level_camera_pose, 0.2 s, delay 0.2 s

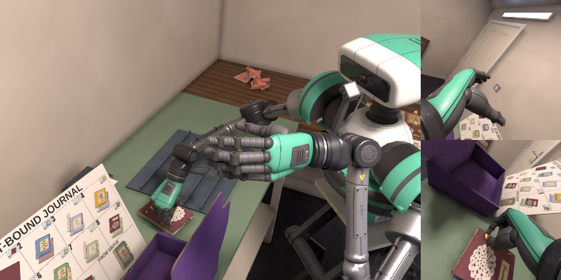R -75 932 914, -1 100 0, -51 -1 -86, 0, tips 9 39 123, 18 54 124, 7 45 64, -10 42 57, -22 42 51. L 51 369 564, -89 11 44, 45 22 86, 96, tips 15 12 123, 21 -106 124, 4 -106 125, -13 -107 122, -28 -104 102. Base. Camera 979, 3 56 83, 100 -6 0
R481733479499600500449499414000t500500500i500500500m500500500r500500500l500500500 L513592391411511544545522586096t500500500i500500500m500500500r500500500l500500500 B500500500

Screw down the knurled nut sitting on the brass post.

R481734479499600500452500412000t508519492i501482491m500499501r499501499
